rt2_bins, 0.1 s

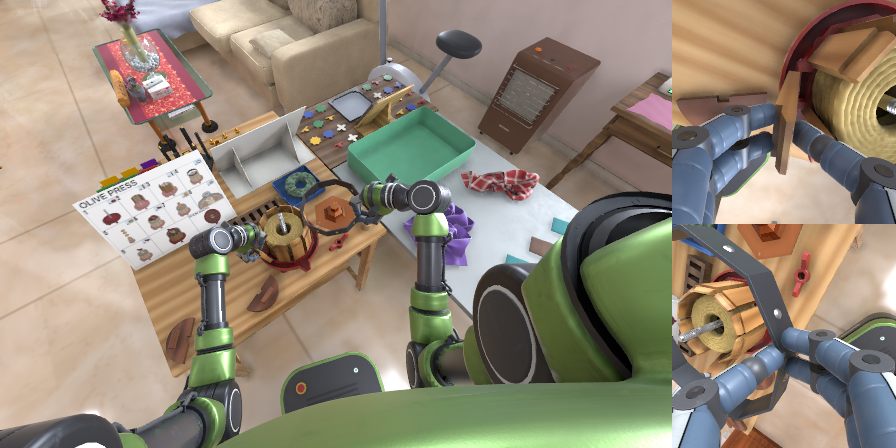R 488 -203 1103, 30 23 -92, -60 -71 -37, 0, tips 0 -7 145, 12 7 146, -12 7 146. L 538 118 952, 13 -4 -99, 60 -79 11, 8, tips 0 12 144, 12 -12 146, -12 -13 146. Base. Camera 99 -19 1757, 49 -14 -86, -28 -96 0

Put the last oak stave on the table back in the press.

0 128 128 128 128 128 128 255 128 128 128 128 128 128 128 128 128 131 124 127 131 130 129 255 128 128 128 128 128 128 128 128 128 128 128 128
